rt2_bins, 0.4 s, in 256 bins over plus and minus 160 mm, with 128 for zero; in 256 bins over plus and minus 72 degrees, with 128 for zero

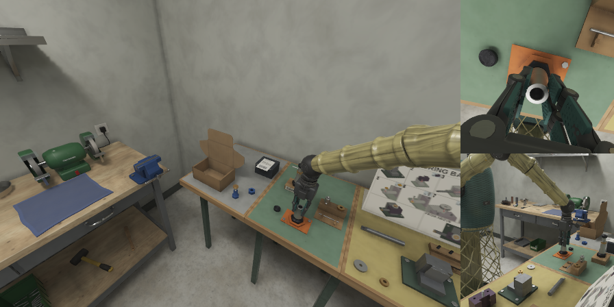R 770 139 89, -1 1 -100, -5 -100 -1, 27. Camera 122 53 724, 69 51 -52, 59 -81 0

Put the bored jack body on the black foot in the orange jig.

0 128 128 128 128 128 50 254
